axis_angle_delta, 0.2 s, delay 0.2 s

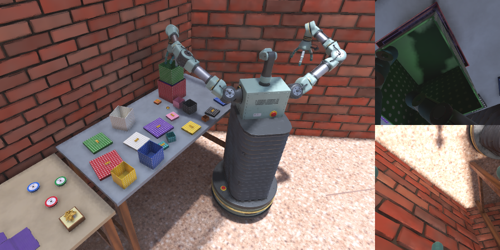R 399 -419 1126, 0 0 -100, 0 100 0, 142, tips 0 -82 147, 71 41 147, -71 41 147. L 493 544 1111, 0 0 -100, 70 -71 0, 92, tips 0 -33 130, 53 -31 154, -59 -33 153. Base. Camera -1245 589 1936, 76 -6 -64, -9 -100 -1

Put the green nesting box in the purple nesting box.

right position: 0.0 0.0 0.0; rotation: 0.30 -0.95 0.05 0.1
left position: 0.1 -0.1 0.0; rotation: 0.70 -0.40 0.59 0.2; gripper: 11.5; index: 1.8 -0.2 -0.5; middle: -1.7 -0.3 -0.6
base: 0.0 0.0 0.0
